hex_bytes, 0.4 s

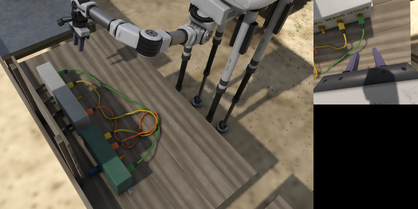R -321 941 993, -19 97 -13, -60 -1 80, 40. Base. Camera 1133, 5 82 58, 100 -6 0

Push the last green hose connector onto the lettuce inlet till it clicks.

done
